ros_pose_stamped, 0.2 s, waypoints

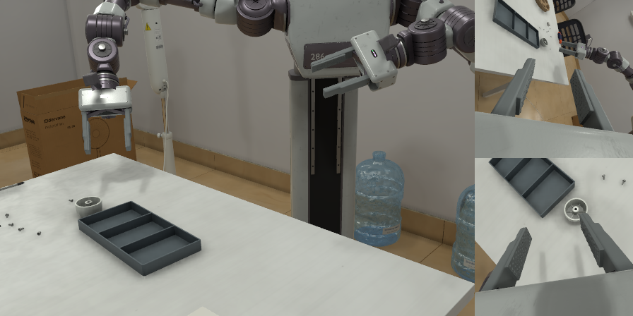R 424 -551 122, 66 9 -74, 14 -99 1, 74. L 479 -107 260, 11 -96 -27, -70 -27 66, 54. Camera 1524 -271 488, -94 0 -34, 1 100 -4
right_pose: {position: {x: 0.4244, y: -0.5513, z: 0.1224}, orientation: {x: -0.931, y: -0.068, z: -0.357, w: 0.023}}
right_gripper: {position: 0.0740}
left_pose: {position: {x: 0.4790, y: -0.1074, z: 0.2604}, orientation: {x: 0.749, y: -0.273, z: 0.273, w: 0.538}}
left_gripper: {position: 0.0536}

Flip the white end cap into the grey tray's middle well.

right_pose: {position: {x: 0.4407, y: -0.5875, z: 0.0840}, orientation: {x: -0.928, y: -0.076, z: -0.364, w: 0.018}}
left_pose: {position: {x: 0.4977, y: -0.1508, z: 0.2308}, orientation: {x: 0.771, y: -0.233, z: 0.199, w: 0.558}}
